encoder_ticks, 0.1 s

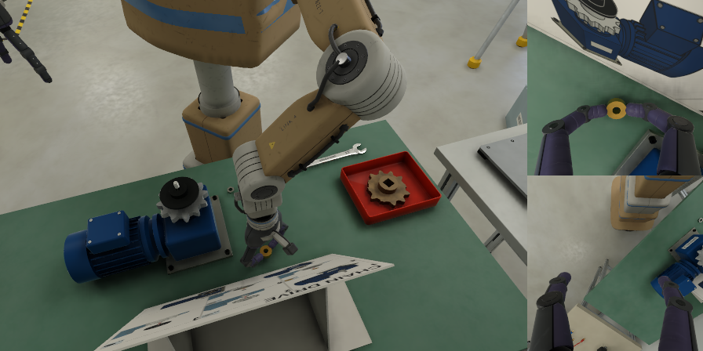R joints 120 24 -101 107 -83 27 82, 362 -190 339, 0 0 -100, 0 100 0, 126, tips 0 -74 146, 0 74 147. L joints 78 48 -123 93 -49 -10 -58, 329 375 12, 0 0 -100, 98 -20 0, 22, tips 0 22 130, 0 -17 130. Torso joints 659. Base. Camera 604 595 718, -51 -38 -77, -54 84 -6
3418,2326,895,3267,1099,2350,2976,126,0,-74,146,0,74,147,2933,2600,653,3109,1496,1932,1385,22,0,22,130,0,-17,130,659,0,0,2048

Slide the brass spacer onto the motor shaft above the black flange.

3418,2326,895,3267,1099,2350,2975,126,0,-74,146,0,74,147,2934,2599,654,3108,1495,1933,1385,8,0,18,128,0,-11,127,659,0,0,2048
